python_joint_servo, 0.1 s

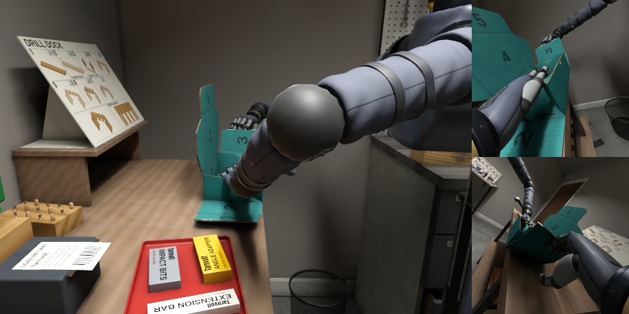R joints 38 52 -33 58 136 -86 -98, 537 -330 63, 15 63 -76, 9 76 65, 56, tips 15 11 124, 21 82 125, 4 82 125, -13 83 122, -27 85 109. L joints 75 36 -115 98 36 10 47, 468 -23 -14, -2 -53 -85, -41 78 -47, 28, tips 51 -106 74, 26 -143 97, 4 -153 102, -18 -145 97, -40 -123 85. Torso joints 743. Base. Camera 333 835 339, 19 -94 -27, -98 -20 0
right.servo_j([0.663, 0.901, -0.569, 1.014, 2.382, -1.506, -1.712])
right.gripper.move(0.056)
right.move_thumb(0.015, 0.011, 0.124)
right.move_index(0.021, 0.082, 0.125)
right.move_middle(0.004, 0.082, 0.125)
right.move_ring(-0.013, 0.083, 0.122)
right.move_little(-0.027, 0.085, 0.109)
left.servo_j([1.313, 0.632, -2.013, 1.705, 0.631, 0.166, 0.825])
left.gripper.move(0.028)
left.move_thumb(0.051, -0.106, 0.074)
left.move_index(0.026, -0.143, 0.097)
left.move_middle(0.004, -0.153, 0.102)
left.move_ring(-0.018, -0.145, 0.097)
left.move_little(-0.040, -0.123, 0.085)
torso.move(0.743)
base.move(0.000, 0.000, 0.000)

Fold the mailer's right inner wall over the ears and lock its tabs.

right.servo_j([0.695, 0.875, -0.588, 1.052, 2.371, -1.509, -1.700])
right.gripper.move(0.057)
right.move_index(0.021, 0.083, 0.125)
right.move_middle(0.004, 0.083, 0.126)
left.servo_j([1.270, 0.623, -2.014, 1.665, 0.620, 0.191, 0.808])
left.gripper.move(0.031)
left.move_thumb(0.054, -0.102, 0.078)
left.move_index(0.027, -0.143, 0.098)
